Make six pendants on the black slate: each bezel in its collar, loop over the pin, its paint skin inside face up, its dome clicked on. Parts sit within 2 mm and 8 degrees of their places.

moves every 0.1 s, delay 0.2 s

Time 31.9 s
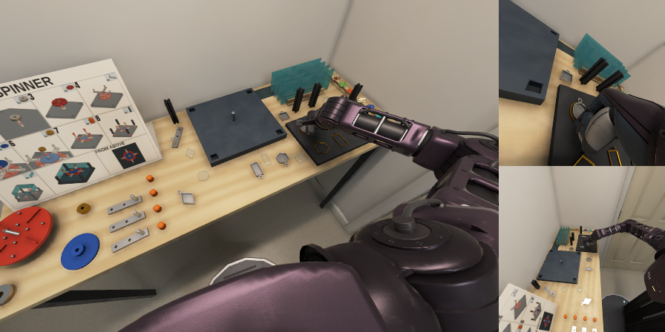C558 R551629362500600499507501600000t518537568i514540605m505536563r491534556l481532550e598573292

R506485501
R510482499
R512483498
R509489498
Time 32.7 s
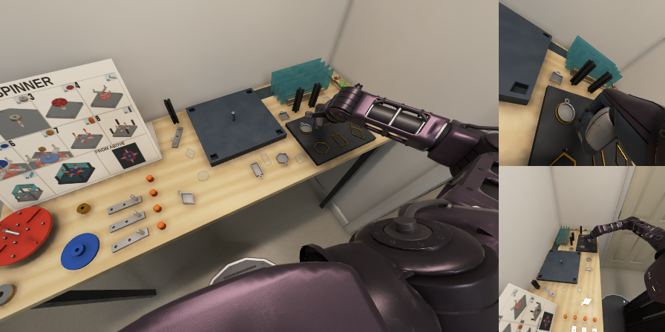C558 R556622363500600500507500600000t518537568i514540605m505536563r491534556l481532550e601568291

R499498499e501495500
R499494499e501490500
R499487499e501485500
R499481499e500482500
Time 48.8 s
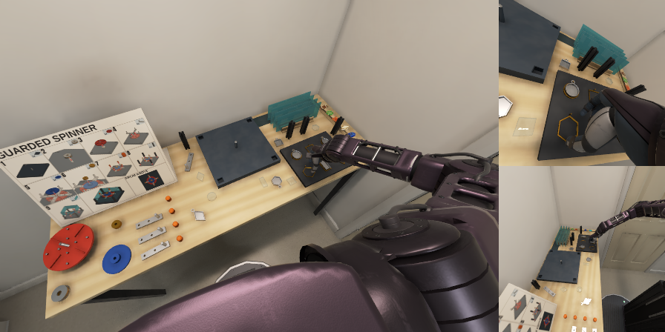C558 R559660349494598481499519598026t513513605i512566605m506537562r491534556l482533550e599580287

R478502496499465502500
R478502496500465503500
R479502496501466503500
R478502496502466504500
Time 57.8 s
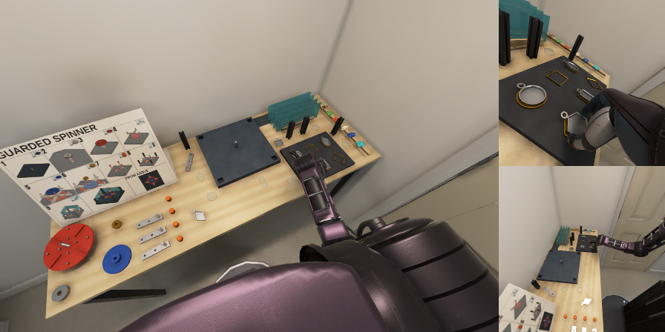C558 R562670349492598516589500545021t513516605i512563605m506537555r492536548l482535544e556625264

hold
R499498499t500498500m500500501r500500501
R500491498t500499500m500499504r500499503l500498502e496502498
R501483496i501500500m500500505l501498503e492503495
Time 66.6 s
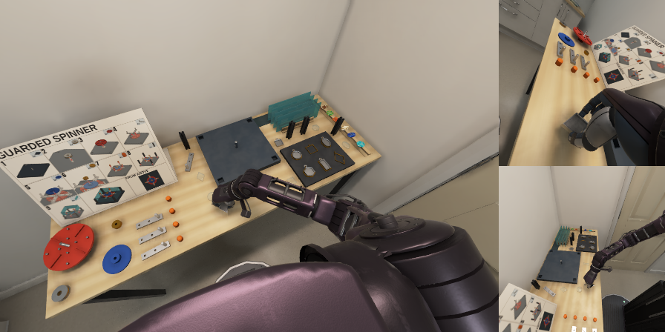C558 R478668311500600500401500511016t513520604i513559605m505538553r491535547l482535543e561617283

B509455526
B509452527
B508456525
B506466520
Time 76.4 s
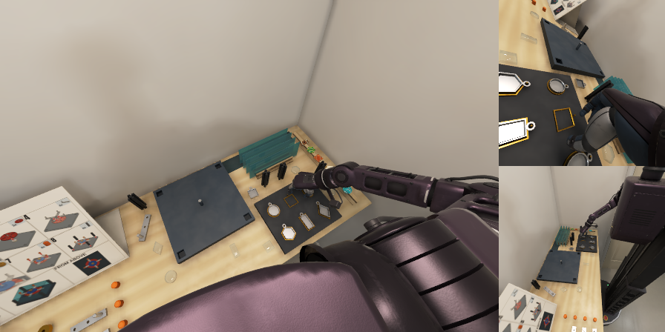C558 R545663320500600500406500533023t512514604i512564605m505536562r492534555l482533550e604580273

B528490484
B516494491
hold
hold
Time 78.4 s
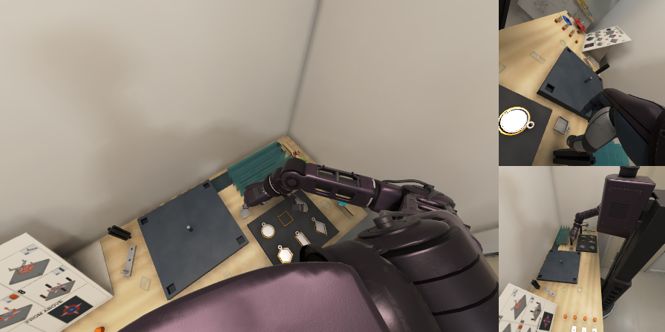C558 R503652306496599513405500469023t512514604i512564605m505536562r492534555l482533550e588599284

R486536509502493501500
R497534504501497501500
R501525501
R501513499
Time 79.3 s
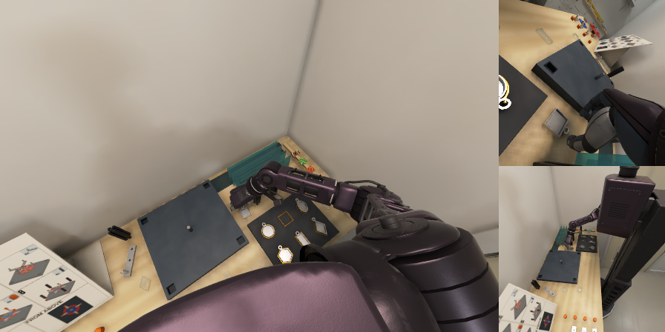C558 R493668312492599515411500454023t512514604i512564605m505536562r492534555l482533550e572609288

R508510490
R507510491
R504511492
R502509494
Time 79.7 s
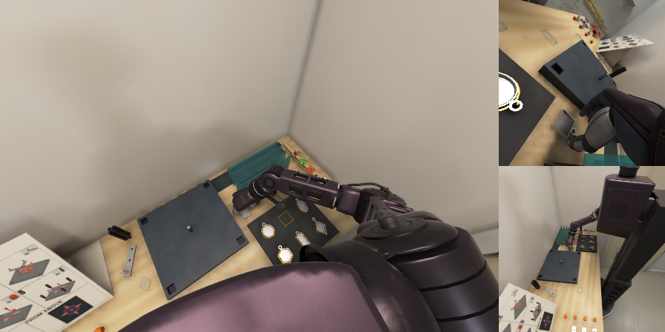C558 R496671309492599515411500454023t512514604i512564605m505536562r492534555l482533550e574609286

R500506496
hold
hold
Rt500505500i500495500
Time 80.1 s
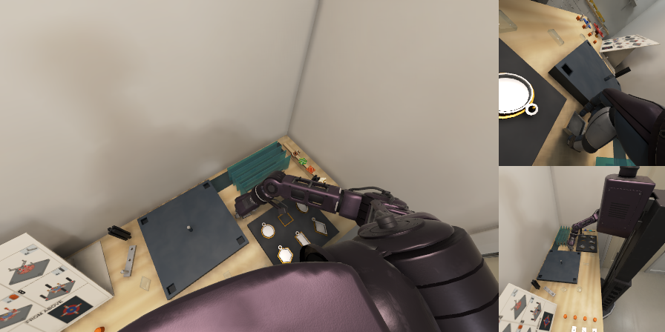C558 R497674307492599515411500454023t512514604i512564605m505536562r492534555l482533550e575610284

hold
Ri500494500
Rt500499500
Rt500504499i501494499
Rt501510498i502489498m500500498r500500498l500500498
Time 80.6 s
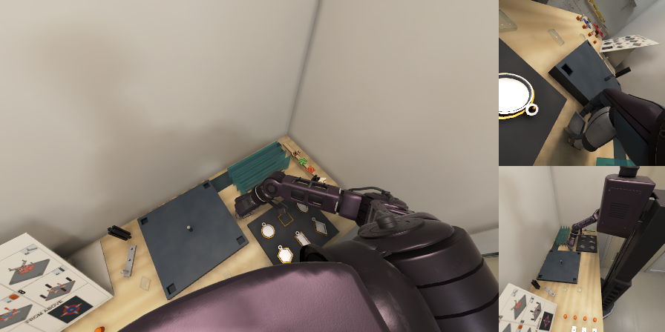C558 R497675307492599515411500454019t512517605i512561606m506536562r492534555l482533550e575610284

Rt501515497i502486497m500500497
Ri502487497r500500498l501500498
Rt501514497i502486496m500500497r500500498l501500498
Rm500500497r500500498
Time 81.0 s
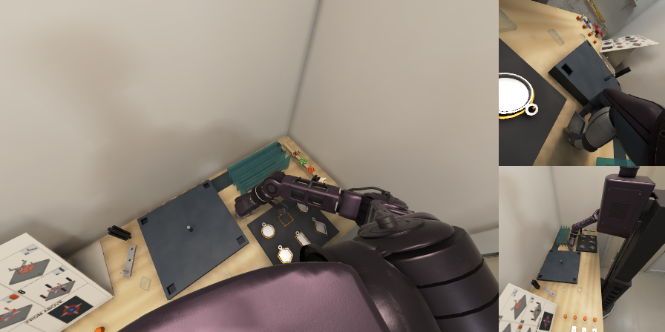C558 R497675307492599515411500454017t512518604i512560605m506536560r492534553l482533548e575610284

Rr500500498l500500498
Rm500500497r500500498l500500498
hold
R501498500i502487497m500500497r500500498l500500498
R506490499
R514480497500499500500
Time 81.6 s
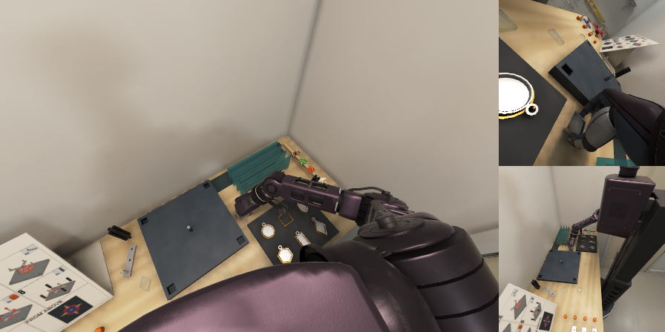C558 R497675307492599515411500454017t512518604i513559605m506536555r492534550l482533546e575610284

R527474495500497500500t502514497m500501499r500501498l500501499
R539473493500496500500
R548481491500495500500
R551490491500495500500
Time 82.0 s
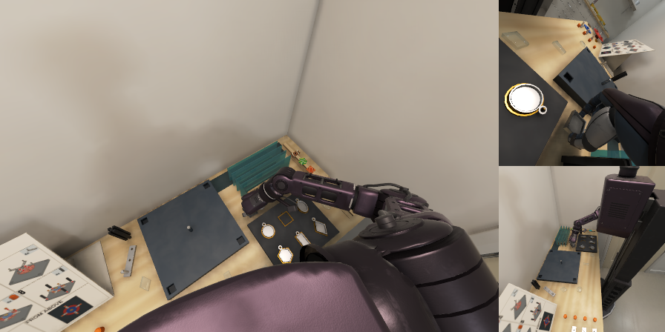C558 R505667306492598515412500452018t513518604i513560605m506537553r492534548l482533544e582605284

R550499491500495500500
R545505492500495500500r499501499l500501499
R533510494
R522512496499498499500
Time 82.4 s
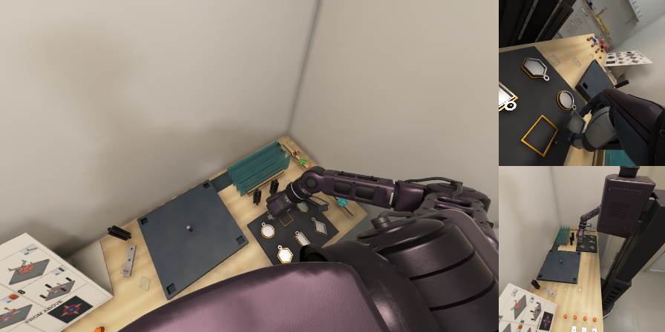C558 R525663303490598515416500446018t513518604i513559605m506537553r492535548l482534544e596591281

R510509498
hold
hold
hold
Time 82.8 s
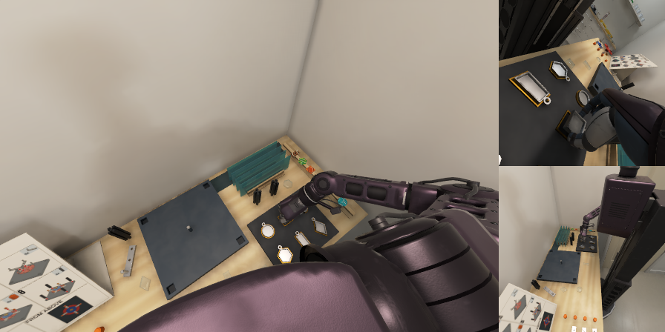C558 R533667301490599514417500444018t513518604i513559605m506537553r491536547l482535543e599587279

R499503499
R499506499t501516496i501485496
R499507499
R499505499t502516496
R499503499
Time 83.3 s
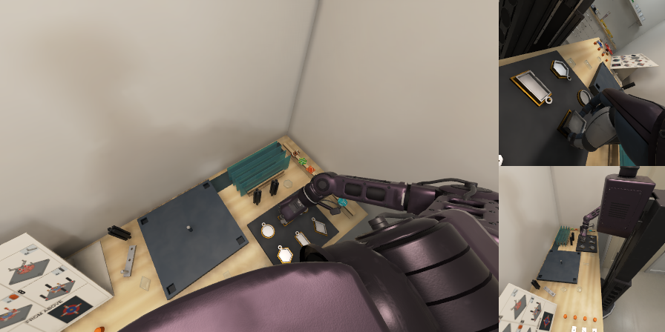C558 R533668301490599514417500444018t513518604i513559605m506537553r491536547l482535543e599588279

R499502499t501512498i502489498
Rt500504499i501496499
Rt500499500i500501500
Rt500497500i500503500
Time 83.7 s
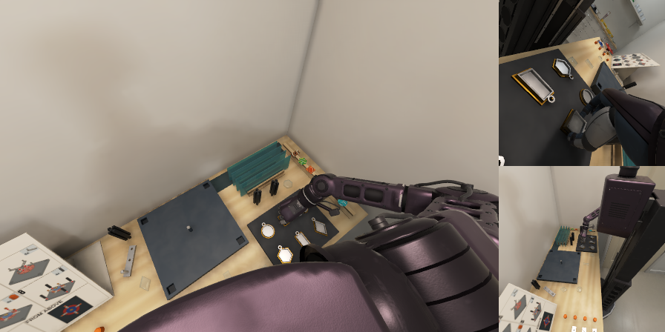C558 R533670301490599514417500444018t514518604i512560605m506537553r491536547l482535543e599589278

Rt500497500
Ri500502500
Rm500500501r500499501l500500501
Ri500501500m500499505r501498503
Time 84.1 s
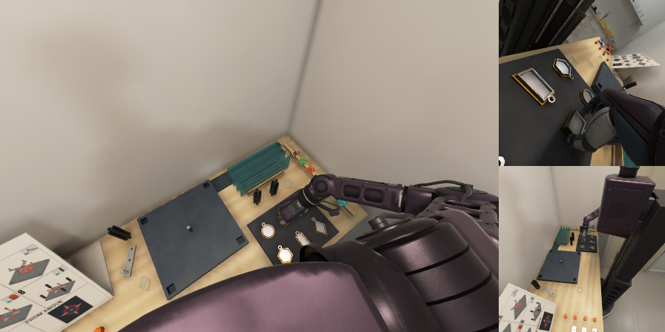C558 R533670301490599514417500444022t513516604i512562605m506537553r491536547l482535543e598589278

R499498501i500501500m500499506r500499505l501498504
R498491502t499500500m500499506l500499503
R497483504m500500505r500500502l501499505
R495482506r500500502l500499503
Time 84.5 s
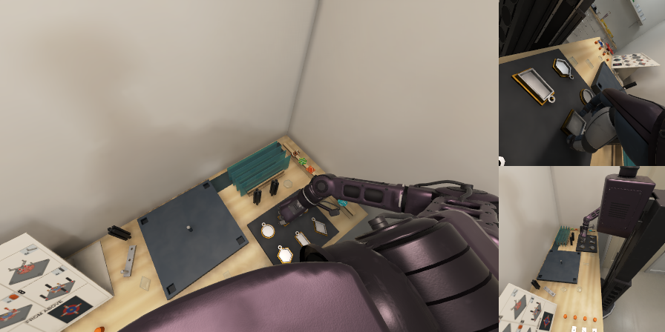C558 R533670301490599514417500444023t513515604i512564605m506536557r492534550l482534544e598589278

R494485508
R494491506r500500502l500500501
Rr500500502l501500501
hold
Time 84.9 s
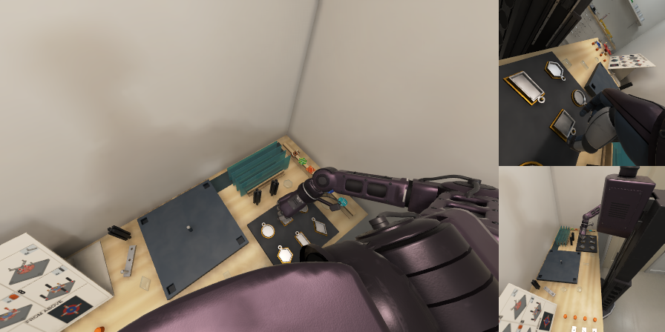C558 R532664303491599514417500444023t512514604i512564605m506536562r492534553l482533549e599586280

hold
Rr500500501
Rt500497501i500504501
Rt500490501i500512501
Rt500481501i500520500
Rt501479499i501520498
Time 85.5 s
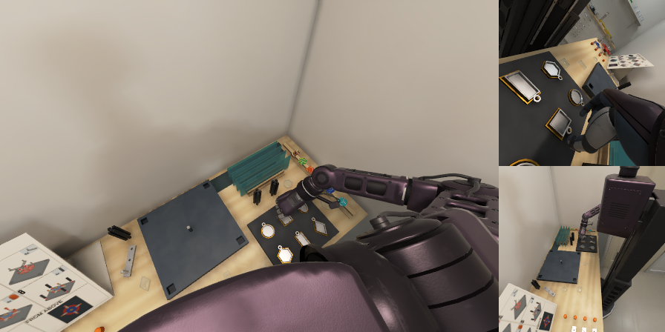C558 R531663304490599514417500444024t512514604i512565605m506536562r492534555l482533550e599586280

Rt501484497
Ri501506498
Rt500496499
hold
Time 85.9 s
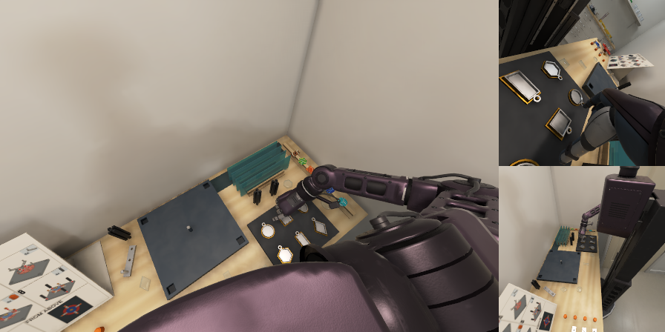C558 R531663304490599514417500444056t513493604i513587605m506536562r492534555l482533550e599586280

hold
hold
R506500501501507498500t500505501i500496500
R513500503502515496500t500510499i499489494
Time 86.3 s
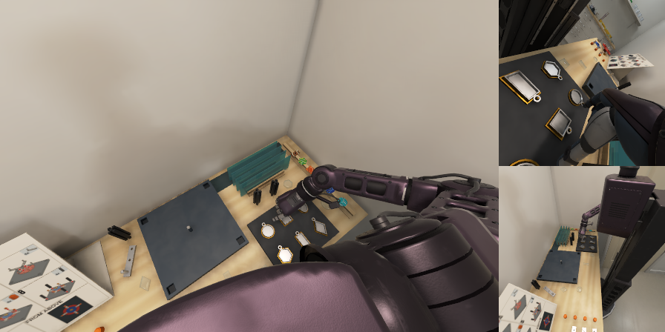C558 R531663304490599514417500444060t513489603i513586605m506536562r492534555l482533550e599586280

R520500504501524493500t500512496i500489491
R525500505501529492500t500513489i500492489
R528501506500532491500t500512488i501492489
R528501506499532492500t500512491i500492494
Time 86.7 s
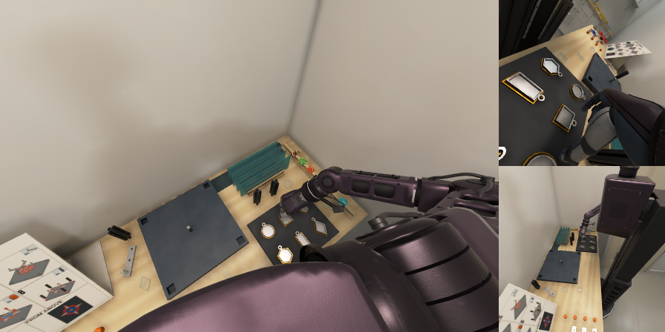C558 R536663305498599516408505460044t513498603i512574602m506536562r492534555l482533550e602582279

R528500506498533493500t500502500i500498499
R529500506497533495500t500500499i500499499
R529500507497534496500t500502498i500498499
R530500507497534497500t500507496i501493497m500500499r500500499
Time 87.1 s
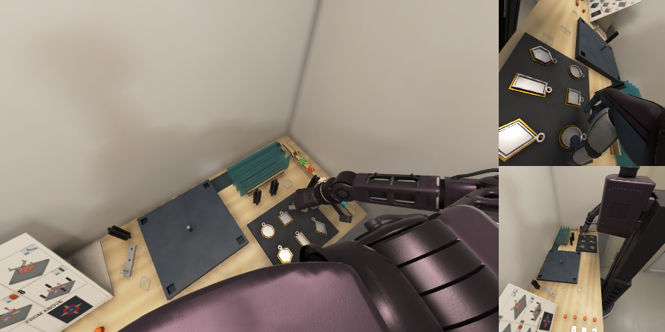C558 R548663308516598512401516503027t513512592i513566592m506536562r492534555l482533550e606574276

R530501507497534499500t500501498i500498499m500500501r500500501
R530501507498534501500t500502500i500498500r500499500
R530501506499534503500t500499501i500502501r500500501
R529500506501534505500t501500500e506493486
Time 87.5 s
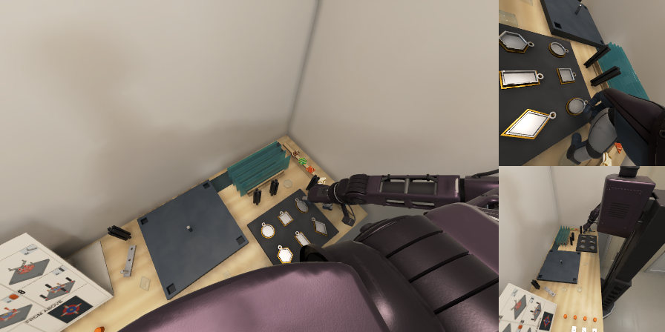C558 R559663310522598500411520541023t513514590i514563591m506536562r492534555l482533550e609568275

R528500506503533506500t500500499e507503473
R530501505505533507500t500500499e507514458
R531501505507533506500e504522450
R531502505508532505500
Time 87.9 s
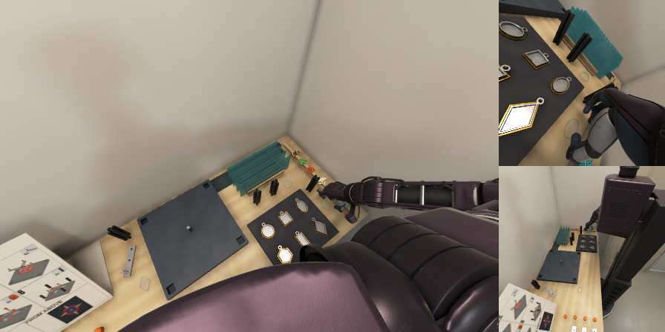C558 R572664312513599491441515580024t514514591i514564592m506536563r492534556l482533550e611565269

R528505505507530503500
R525509505506527502500
R518512504504522502500
R512512503502516501500
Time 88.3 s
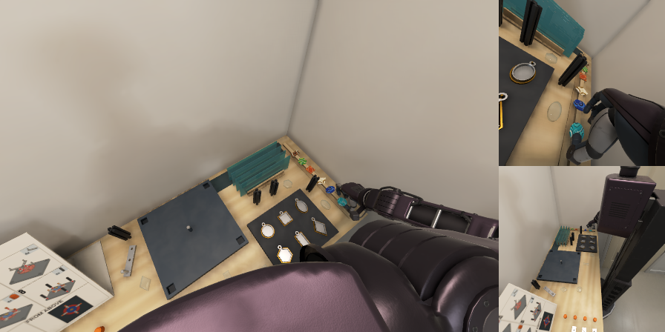C558 R584665315502600497480504598024t513514590i514564592m506536563r492534556l482533550e611575251

R506507502500509500500
R502503501500503500500
hold
hold
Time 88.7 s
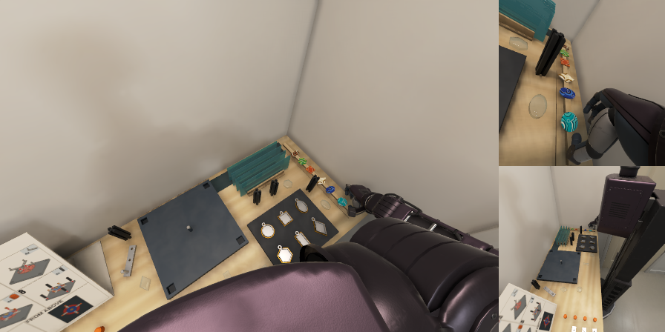C558 R590669316500600500503500600024t513514590i514564592m506536563r492534556l482533550e607584243

hold
R496506503
R493513505
R492516505
R493513503
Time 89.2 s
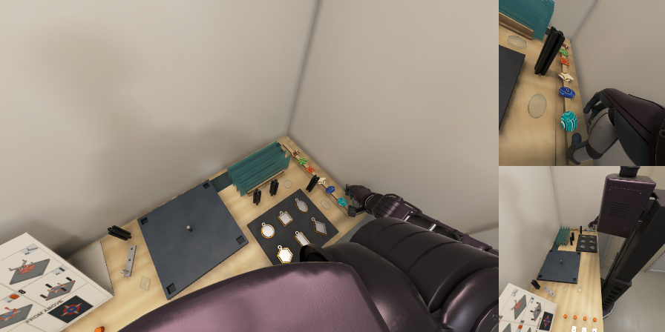C558 R591670316500600500504500600024t513514590i514564592m506536563r492534556l482533550e607585244

R496508501
hold
R499500500
Rt500503501i500495500
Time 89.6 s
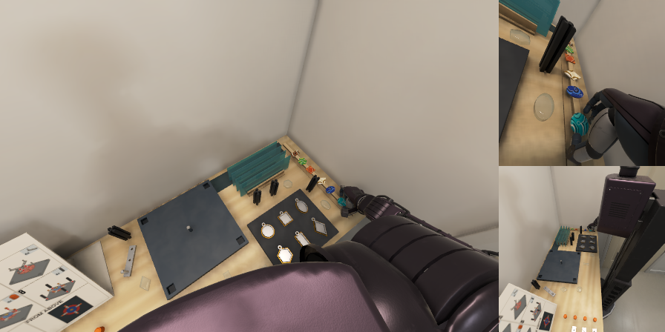C558 R588676318500600500504500600024t513514590i514564592m506536563r492534556l482533550e604590245

hold
Ri500495500
Rt501503500i501495500
Rt500500499i500498499m500500499r500500499
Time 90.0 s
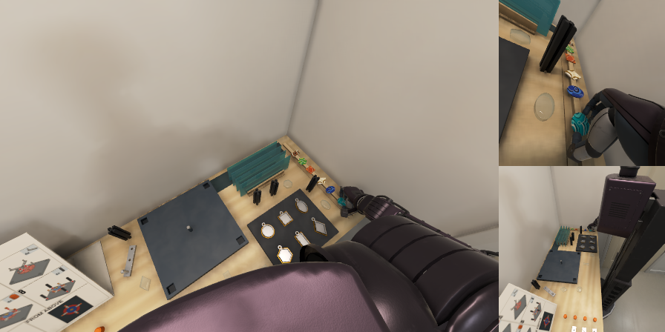C558 R588676318500600500504500600020t513516591i514560592m506536563r492534556l482533550e604590245

Rt500503499i501496498m500500497r500500497l500500498
hold
Rt500505499i500496499m500500497
Rm500500497r500500498l501500498
Rr500500498
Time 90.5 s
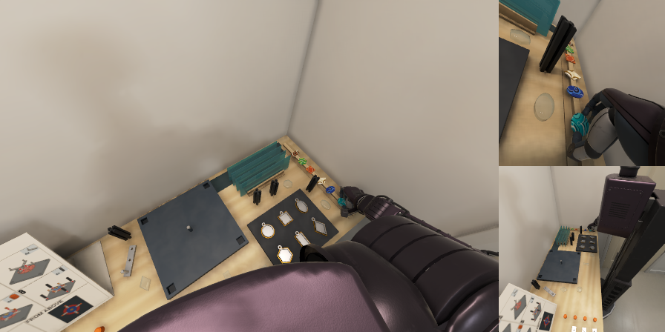C558 R588676318500600500504500600019t513517591i514559591m506536561r492534554l482533548e604590245

Ri501495499m500500497r500500498l500500498
hold
R494497499500498500500m500500497r500500498l500500498
R484490495500493500500
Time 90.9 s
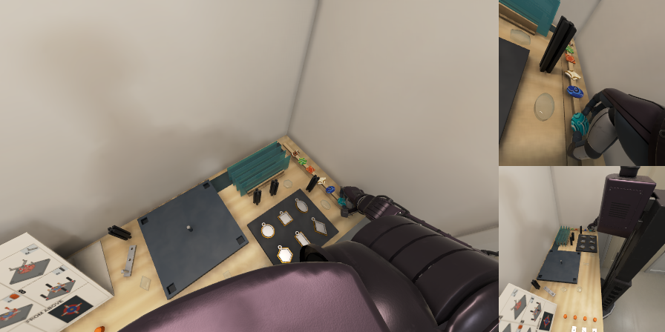C558 R588675318500600500504500600018t513517591i514559591m506536557r492534551l482533546e604590245

R471485490500487500500
R458484485500481499500
R449488481500477500500t500503499m500501499r500501499l500501500
R445492480500475500500
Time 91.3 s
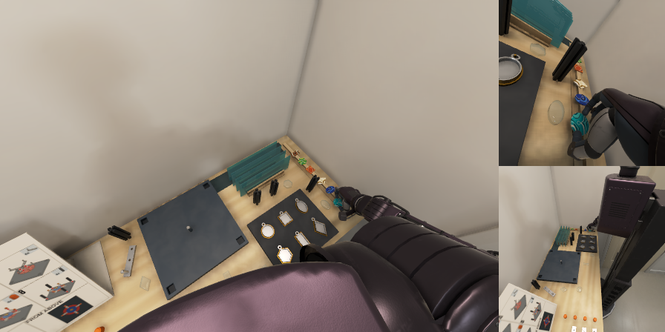C558 R581671315500600500492500600018t514518591i514560592m506536555r492534550l482533545e605588244

R445494480500474500500e504495516
R444494481500474500500e503497521
R444494480499474501500e500500523
R445494480499474501500r500501499l500501499
